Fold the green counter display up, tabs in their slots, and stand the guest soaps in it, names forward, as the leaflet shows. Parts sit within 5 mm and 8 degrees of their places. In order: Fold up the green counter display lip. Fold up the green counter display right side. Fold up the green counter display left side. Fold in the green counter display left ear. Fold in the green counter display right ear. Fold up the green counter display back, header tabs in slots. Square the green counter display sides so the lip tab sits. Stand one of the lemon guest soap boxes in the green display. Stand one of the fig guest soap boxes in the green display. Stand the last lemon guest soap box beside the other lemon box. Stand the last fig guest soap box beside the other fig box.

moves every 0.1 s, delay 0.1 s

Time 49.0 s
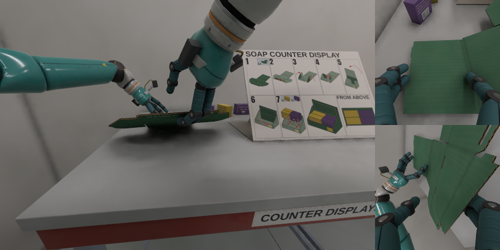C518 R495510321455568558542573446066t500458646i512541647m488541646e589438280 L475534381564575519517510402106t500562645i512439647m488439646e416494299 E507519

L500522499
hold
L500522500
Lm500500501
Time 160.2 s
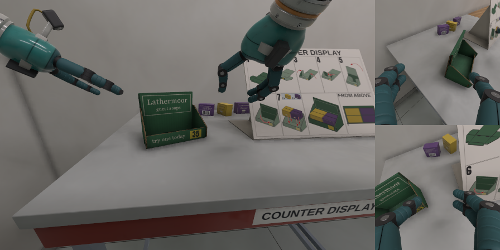C519 R535503329492571570596524487058t500462646i512537647m488537647e613463270 L447501334552556565578501437119t500569645i512432647m488432646e366496248 E507519

R564493491494532512500e527488466 L484474532495480502500e509477533
R563493492495531511500 L489478525495479503500e512480534
R564493493495530511500 L493483516496482502500
R564495493494530511500 L497492507497490501500
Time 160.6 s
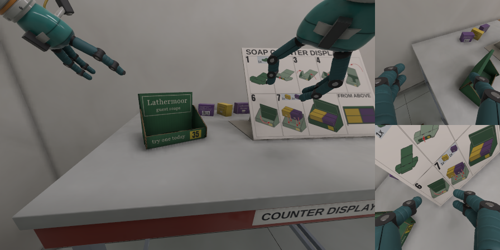C519 R562500325510576564574537444058t500462646i512537647m488537647e624459255 L440491348530562572592499462120t500569645i512432647m488432646e369486262 E507519

R564494494495529511500 L499497501
R563495495495529511500 L500500500500499501500
R565496496495529511500 L500500500
R565497496495529511500 L501500500500500500500
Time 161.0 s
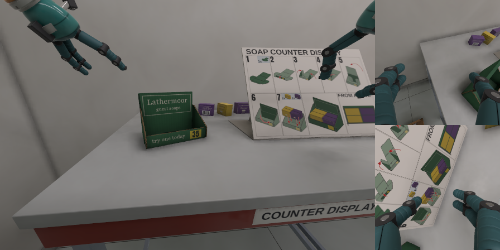C519 R590498321521584550536541416058t500462646i512537647m488537647e632455240 L438488350523564573596499471120t500569645i512432647m488432646e371483266 E507519

R564498496496529511500e505491478
R565499497495530511500e503493485
R565499498495532512500
R564501497495533513500
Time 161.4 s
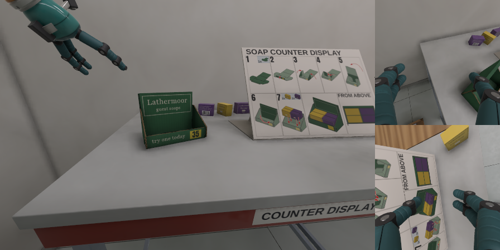C519 R618497319525591534490537408058t500462646i512537647m488537647e634451231 L439488350523564573596499471120t500569645i512432647m488432646e371483267 E507519

R562503497495534512500
R558504498494534512500
R552506499494534513500
R546508500495535513500
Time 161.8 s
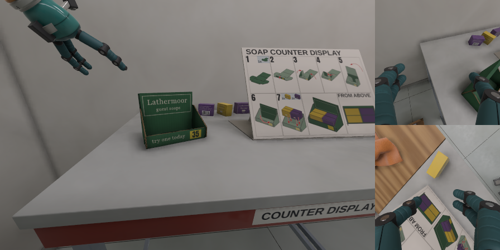C519 R644499317518597515440523423058t500462646i512537647m488537647e634453234 L439488350523564573596499471120t500569645i512432647m488432646e371483267 E507519

R539513499495533512500
R532519500495530510500
R521517500496522507500
R510509500
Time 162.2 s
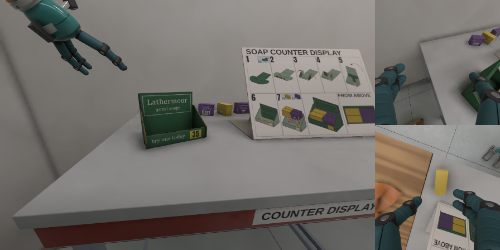C519 R661505316502600502408503460058t500462646i512537647m488537647e629458247 L439488350523564573596500471120t500569645i512432647m488432646e371483267 E507519

hold
R500500500500500499500
R500500500
R496507497t500503500i500498500m500498500
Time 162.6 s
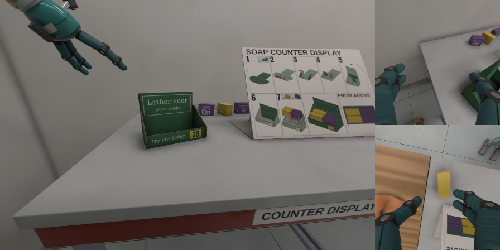C519 R663507316499600500405499468058t500462646i512537647m488537647e627459251 L439488350523564573596499471120t500569645i512432647m488432646e371483267 E507519

R488518492t500513498i500490499m500490499
R487527490t500504500i500497500m500497500
R493532493500499500500t500515497i500488498m500488498
R498531498t500496501i500502501m500502501
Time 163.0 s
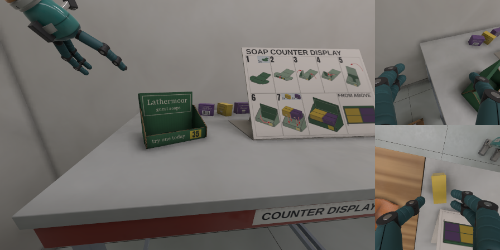C518 R659515313500600500405500468045t500469645i512531646m488531646e632462243 L439488350523564573596499471120t500569645i512432647m488432646e371483267 E507519

R499526501
R500517501i500505501m500505501
R500508500
hold
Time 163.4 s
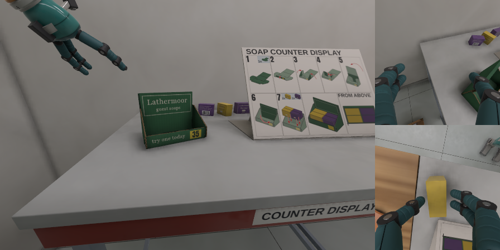C519 R659524313500600500405500467048t500467646i512532647m488532647e632465243 L439488350523564573596499471120t500569645i512432647m488432646e371483266 E507519

hold
hold
Rt500505500i500495500m500495500
hold
Rt500505500i500495500m500495500
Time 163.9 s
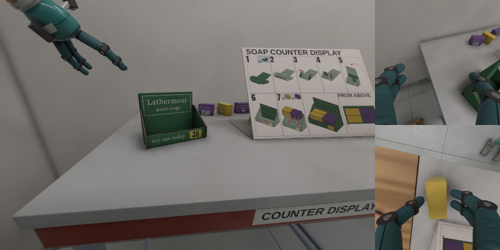C519 R659525313500600500405500467046t500468646i512531647m488531647e632465243 L439488350523564573596499471120t500569645i512432647m488432646e371483266 E507519

Rt500506500i500494500m500495500
Rt500506500i500495500m500495500
Rt500506500i500495500m500495500
Rt500501500i500494500m500495500
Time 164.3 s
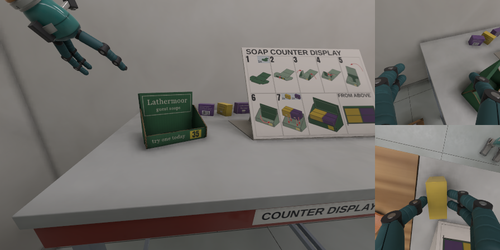C519 R659525313500600500405500467034t500474646i512525647m488525647e632465243 L439488350523564573596499471120t500569645i512432647m488432646e371483266 E507519

Rt500502499i500499499m500499499
Rt500507498i500495499m500496499
Rt500513496i500493498m500493498
Rt500515495i500490497m500490497
hold
Ri500489497m500489497
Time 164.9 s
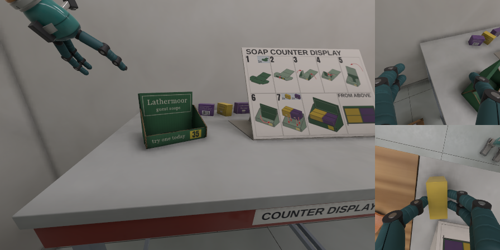C519 R659525313500600500405500467030t500476645i512524647m488524647e632465243 L439488350523564573596499471120t500569645i512432647m488432646e371483266 E507519

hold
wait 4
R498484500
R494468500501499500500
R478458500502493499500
